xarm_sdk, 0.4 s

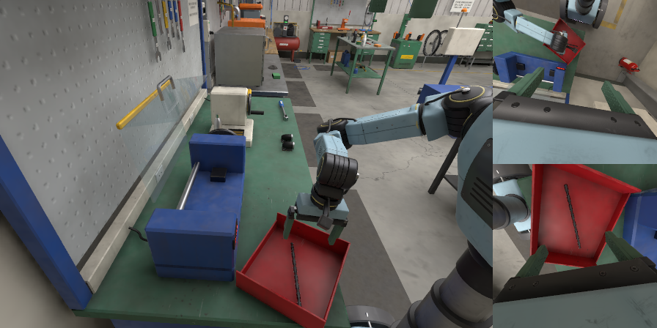R 369 -94 161, 12 1 -99, 99 2 12, 110. L 356 -18 671, 0 0 -100, 0 100 0, 110. Camera 519 354 673, 3 -83 -55, -100 -6 2
right.set_servo_cartesian([369.2, -94.4, 160.6, 173.2, -0.7, 91.0])
right.set_gripper_position(847)
left.set_servo_cartesian([356.4, -18.3, 670.7, -179.9, 0.1, -180.0])
left.set_gripper_position(850)

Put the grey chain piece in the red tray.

finish()
